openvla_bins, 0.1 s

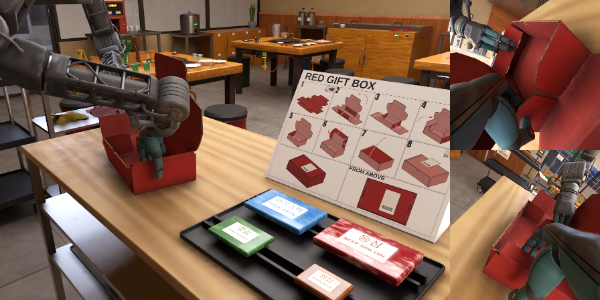R -178 39 937, -2 91 41, -50 -37 78, 72, tips 15 6 124, 24 93 125, 6 93 125, -10 40 66. L -219 -34 1170, 47 73 50, -39 -33 86, 0, tips 19 -36 106, 19 -50 107, 6 -45 63, -10 -43 56. Base. Camera 1262, -1 -93 -37

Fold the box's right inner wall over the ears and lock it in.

128 128 128 131 127 130 180 128 130 128 128 128 128 128 128 128 128 128 128 128 128 128 128 128 128 0 128 128 128 128 128 128 128 128 128 128 128 128 128 128 128
